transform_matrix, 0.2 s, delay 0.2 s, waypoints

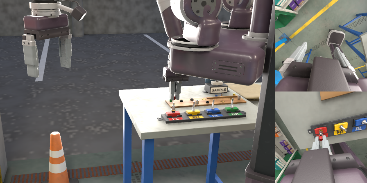R 282 -189 101, 1 -1 -100, -73 -68 0, 12. L 323 433 357, 0 0 -100, 0 -100 0, 94. Base. Camera -262 970 562, 50 -80 -33, -85 -53 1
right matrix: 0.680 -0.733 0.006 0.282 -0.733 -0.680 -0.006 -0.189 0.009 -0.001 -1.000 0.101; gripper: 0.012
left matrix: 1.000 0.000 -0.001 0.323 0.000 -1.000 -0.001 0.433 -0.001 0.001 -1.000 0.357; gripper: 0.094
base: 0.000 0.000 0.000

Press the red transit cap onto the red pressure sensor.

right matrix: 0.684 -0.729 0.011 0.282 -0.729 -0.684 -0.009 -0.189 0.014 -0.002 -1.000 0.081; gripper: 0.000
left matrix: 1.000 0.000 -0.001 0.324 0.000 -1.000 0.000 0.432 -0.001 0.000 -1.000 0.356
